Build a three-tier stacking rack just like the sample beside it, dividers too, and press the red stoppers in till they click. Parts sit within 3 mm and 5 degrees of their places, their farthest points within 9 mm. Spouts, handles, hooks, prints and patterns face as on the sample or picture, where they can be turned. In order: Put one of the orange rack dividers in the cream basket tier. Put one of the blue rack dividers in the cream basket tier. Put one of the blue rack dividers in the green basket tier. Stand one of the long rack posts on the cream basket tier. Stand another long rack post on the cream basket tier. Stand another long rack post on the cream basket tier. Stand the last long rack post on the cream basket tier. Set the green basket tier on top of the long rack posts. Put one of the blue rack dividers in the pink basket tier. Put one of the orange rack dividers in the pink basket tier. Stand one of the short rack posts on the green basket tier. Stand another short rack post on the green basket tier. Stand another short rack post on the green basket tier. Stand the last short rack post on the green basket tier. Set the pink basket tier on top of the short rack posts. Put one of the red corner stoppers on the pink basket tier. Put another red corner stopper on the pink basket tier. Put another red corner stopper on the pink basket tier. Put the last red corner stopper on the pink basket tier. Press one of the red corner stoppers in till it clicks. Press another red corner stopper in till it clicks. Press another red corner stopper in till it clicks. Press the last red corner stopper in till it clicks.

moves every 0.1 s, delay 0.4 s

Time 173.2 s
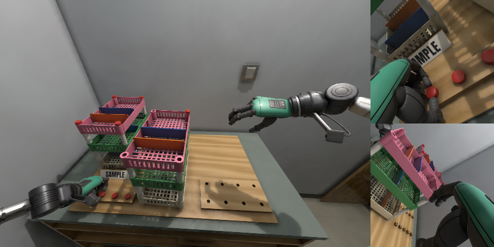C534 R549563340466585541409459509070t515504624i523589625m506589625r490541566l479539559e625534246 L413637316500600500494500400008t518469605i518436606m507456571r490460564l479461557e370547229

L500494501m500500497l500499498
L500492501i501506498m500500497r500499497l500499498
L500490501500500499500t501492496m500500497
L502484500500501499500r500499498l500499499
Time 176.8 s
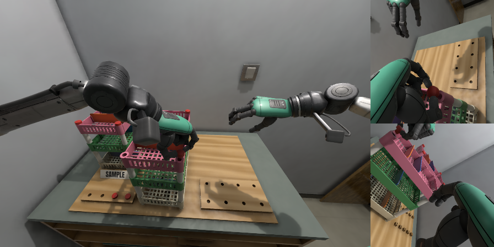C534 R549563340466585541409459509070t515504624i523589625m506589625r490541566l479539559e625534246 L495564307500600500414500448007t518468606i518436607m507455563r490457556l478458550e393538279

L500508500
L500505500
hold
hold
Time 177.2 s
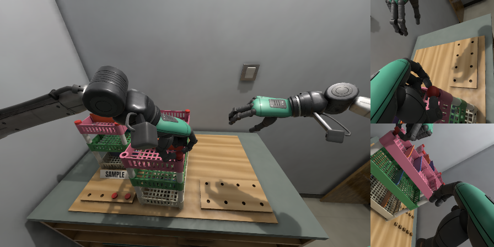C534 R549562340466585541409459509070t515504624i523589625m506589625r490541566l479539559e625534246 L494567307500600501415500448007t518468606i518436607m507455563r490457556l478458550e392539278

Lt501495498i501505498
Lt500498499i500502499
Lt500501500i500499500
Lt500501500
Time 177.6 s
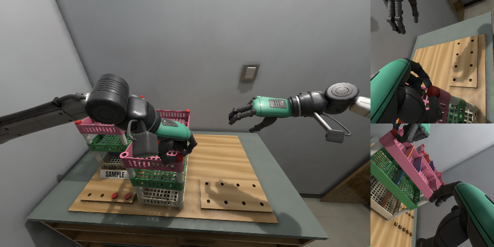C534 R549562340466585541409459509070t515504624i523589625m506589625r490541566l479539559e625534246 L494569307500600501414501448007t518468606i518436607m507455563r490457556l478458550e392540278

Lt500502500i500498500
Lt500503500i500498500
Li500498500
Lt500503500m500501503r500501502l500501501
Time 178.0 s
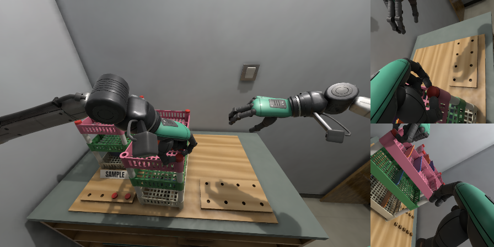C534 R549562340466585541409459509070t515504624i523589625m506589625r490541566l479539559e625534246 L494569307500600501414501448009t518469606i518435607m507455563r490457556l478458550e392540278

Lt499503500i499498500m500501506r500504504l501502505
L500498500t499504500i499497500r500501505l500501504
L499495500m500500506r500501503l501502504
L496489500t500502500m500500506r500499504l501501504
